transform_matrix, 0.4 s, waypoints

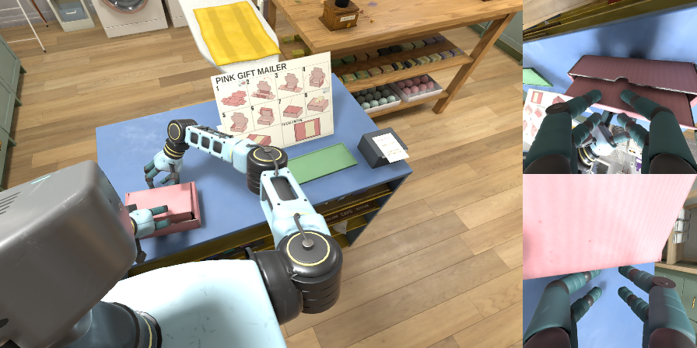R 556 9 847, -11 57 -81, 8 82 57, 22, tips 18 -19 130, 19 19 131, -19 19 131, -19 -19 131. L 403 13 909, 47 -40 -79, 26 91 -31, 24, tips 19 22 132, 19 -19 131, -19 -19 131, -19 18 131. Base. Camera -8 -121 1627, 52 -21 -83, -35 -94 2
right matrix: -0.990 0.081 -0.113 0.556 0.002 0.821 0.572 0.009 0.139 0.566 -0.813 0.847; gripper: 0.022; thumb: 0.018 -0.019 0.130; index: 0.019 0.019 0.131; middle: -0.019 0.019 0.131; ring: -0.019 -0.019 0.131
left matrix: -0.843 0.265 0.468 0.403 0.063 0.913 -0.403 0.013 -0.534 -0.311 -0.786 0.909; gripper: 0.024; thumb: 0.019 0.022 0.132; index: 0.019 -0.019 0.131; middle: -0.019 -0.019 0.131; ring: -0.019 0.018 0.131
base: 0.000 0.000 0.000

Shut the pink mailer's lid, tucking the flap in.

right matrix: -0.990 0.076 -0.115 0.557 -0.003 0.822 0.570 0.009 0.138 0.564 -0.814 0.847; gripper: 0.025; thumb: 0.018 -0.021 0.131; index: 0.019 0.022 0.131; middle: -0.019 0.021 0.131; ring: -0.019 -0.021 0.131
left matrix: -0.960 0.166 0.224 0.400 0.067 0.918 -0.392 0.013 -0.270 -0.361 -0.892 0.907; gripper: 0.022; thumb: 0.018 0.019 0.131; index: 0.019 -0.020 0.131; middle: -0.019 -0.019 0.132; ring: -0.019 0.024 0.132
base: 0.000 0.001 0.000
